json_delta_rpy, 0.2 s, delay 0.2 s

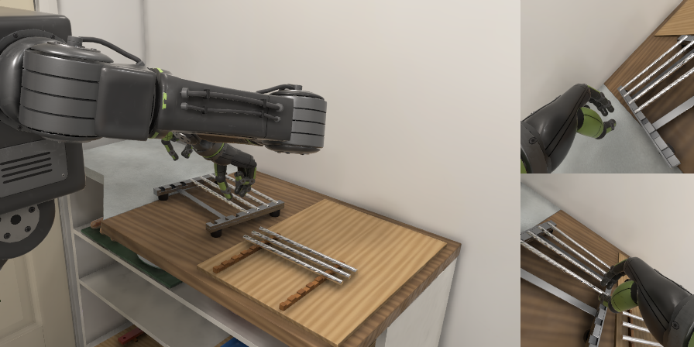R 511 -43 74, 10 -1 -99, 98 -16 10, 13, tips 15 32 124, 24 60 125, 7 61 125, -10 41 63, -22 39 57. L 562 200 90, 14 -4 -99, -95 27 -14, 13, tips 15 -33 124, 23 -61 125, 6 -61 125, -10 -40 66, -21 -39 60. Base. Camera -238 -731 524, 72 59 -37, 65 -76 4

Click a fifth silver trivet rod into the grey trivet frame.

{"right": {"position": {"x": -15.1, "y": -43.8, "z": -0.3}, "rotation": {"roll": 0.2, "pitch": -0.9, "yaw": 1.8}, "grip": 0.15, "little": {"little_x": 0.3, "little_y": 0.3, "little_z": 1.1}}, "left": {"position": {"x": -10.9, "y": -44.7, "z": -3.3}, "rotation": {"roll": -0.2, "pitch": -0.8, "yaw": 1.3}}}
